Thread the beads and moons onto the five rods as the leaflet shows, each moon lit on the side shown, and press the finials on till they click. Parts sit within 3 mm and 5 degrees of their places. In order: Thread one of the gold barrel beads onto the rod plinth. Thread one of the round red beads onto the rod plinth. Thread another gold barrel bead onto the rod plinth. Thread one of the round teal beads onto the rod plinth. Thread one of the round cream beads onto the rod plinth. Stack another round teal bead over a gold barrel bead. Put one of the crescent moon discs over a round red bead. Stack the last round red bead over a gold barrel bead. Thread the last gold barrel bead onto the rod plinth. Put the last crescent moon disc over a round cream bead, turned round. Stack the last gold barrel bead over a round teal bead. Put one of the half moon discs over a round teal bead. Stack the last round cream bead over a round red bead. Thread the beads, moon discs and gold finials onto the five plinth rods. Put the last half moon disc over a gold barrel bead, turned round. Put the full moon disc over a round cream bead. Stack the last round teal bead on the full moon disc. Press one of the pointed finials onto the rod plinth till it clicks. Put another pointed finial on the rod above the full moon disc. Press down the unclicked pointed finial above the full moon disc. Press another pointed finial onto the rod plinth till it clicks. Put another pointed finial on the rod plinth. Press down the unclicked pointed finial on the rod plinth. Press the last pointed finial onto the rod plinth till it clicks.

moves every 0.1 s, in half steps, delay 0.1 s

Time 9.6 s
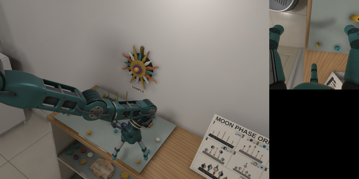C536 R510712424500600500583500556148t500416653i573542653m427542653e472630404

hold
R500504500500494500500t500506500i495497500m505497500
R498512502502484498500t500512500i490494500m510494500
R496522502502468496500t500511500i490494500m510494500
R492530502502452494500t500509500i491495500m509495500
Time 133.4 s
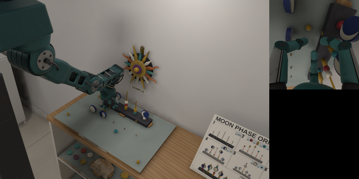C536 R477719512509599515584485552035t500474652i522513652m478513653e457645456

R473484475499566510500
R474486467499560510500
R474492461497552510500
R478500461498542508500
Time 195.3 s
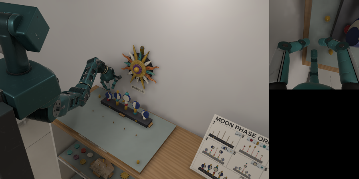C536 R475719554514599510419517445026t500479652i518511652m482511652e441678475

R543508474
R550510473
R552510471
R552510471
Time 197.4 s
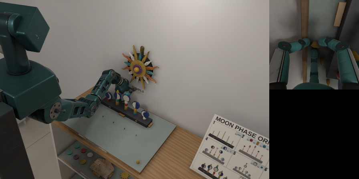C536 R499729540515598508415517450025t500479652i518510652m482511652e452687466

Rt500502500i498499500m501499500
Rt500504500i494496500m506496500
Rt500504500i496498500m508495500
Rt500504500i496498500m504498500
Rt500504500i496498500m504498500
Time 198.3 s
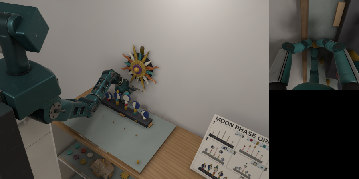C536 R499729540515598508415517450012t500485652i513507652m488507652e452687466

Rt500510495i487493492m513493492
Ri488493493m512493493
Rt500508496
hold
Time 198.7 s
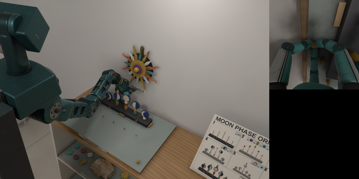C536 R499730540515598508415517450010t500486651i512507651m489506651e452687466

hold
R500486500
R498474500
R490470505
R480472509500502498500
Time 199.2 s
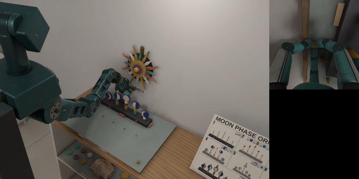C536 R499726540515598508415517450010t500486651i512507651m489506651e452686467

R465470518500506498500
R450470527502508498500
R438468537502512498500
R432470538500516500500
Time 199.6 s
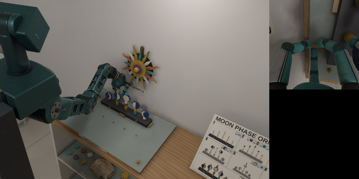C536 R490720545517598509413519454010t500486651i512507651m489506651e447682471

R430476532500520502500
R433486520500524504500
R434494503500526504500
R435500489500524504500
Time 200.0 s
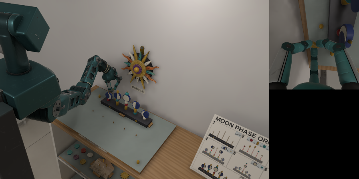C536 R476715551517598506407518469010t500486651i512507651m489506651e439675478

R435508475500524502500
R438514463498524502500
R439520451498524500500
R439524443498526500500
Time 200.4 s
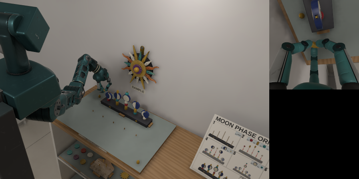C536 R462717544516599503402517486010t500486651i512507651m489506651e431680475

R439530439496526500500
R447536443496524500500
R464540462498516500500
R485540483
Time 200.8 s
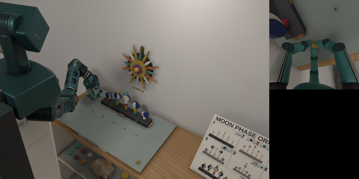C536 R451723533517599499401517502010t500486651i512507651m489506651e426687470

R496530494
R500516498t500506497i491495495m509495495
Rt500502499i497498498m503498498
Rt500499500i501500500m499500500
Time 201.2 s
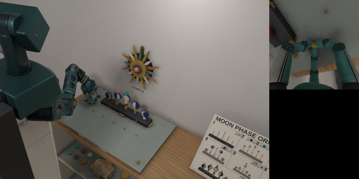C536 R449729531517599499402517504010t500486651i512507651m489506651e425690468

Rt500499500i501501500m499501500
Rt500498500i501501500m499501500
Rt500498500i502501500m498501500
Rt500497500i503502500m497502500
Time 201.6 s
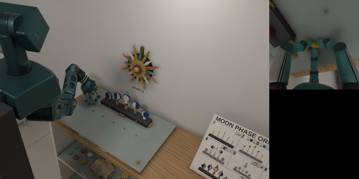C536 R449729531517599498402517504015t500484651i514508652m487508652e425690468

hold
Rt500497500m497502500
Rt500498501i502501501m497502501
Rt500498501
hold
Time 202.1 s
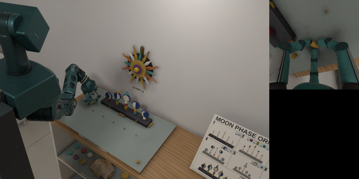C536 R449729531517599499402517504023t500480652i517510652m483510652e425690468

R500502500i502501500
Rm498501500
Rm498501501
R500498500t500498500i503502501m496503501
R500486500m495503501
R500474500500498500500t500498500m495503501
R500474500498488502500m499501500
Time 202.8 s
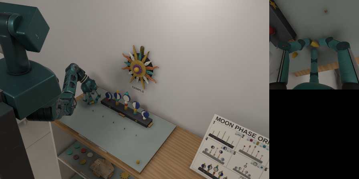C536 R449727531517599499402517504030t500478652i520512653m479512653e425689468

R500484500496478504500m501499500
R502494500496470506500
R500496500496464506500
R500496500496462506500
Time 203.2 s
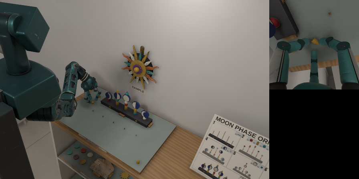C536 R449725531514599498402514486030t500477652i520512653m480512653e426691467

R500496500498464508500
R500498498498464508500
R500496500498462506500
R500496500498462506500
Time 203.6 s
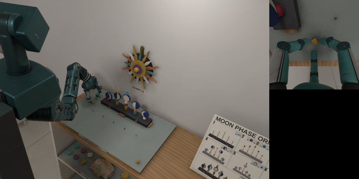C536 R449724531509600499410508456030t500477652i520512653m480512653e428695463

R500496500498464508500
R500498498500464508500
R500498498500464506500
R500496500500464506500
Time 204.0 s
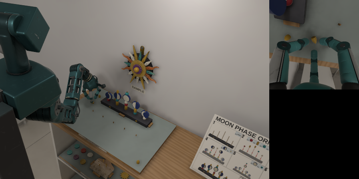C536 R448723531505600500423503436030t500477652i520512653m480512653e430696461

R500498500500464506500
R500502500500470506500
R500504500500480504500
R500500500502490502500
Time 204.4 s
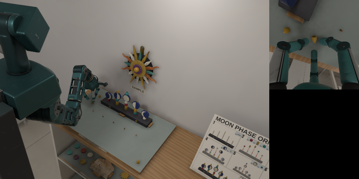C536 R448723531501600500441500419030t500477652i520512653m480512653e433698459

hold
hold
hold
R500512500498496500500
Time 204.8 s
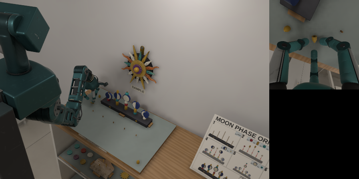C536 R448723531500600501443501418030t500477652i520512653m480512653e433699459

R500522498498494500500
R500528498498496502500
R500528500500498502500
R500522500500498500500
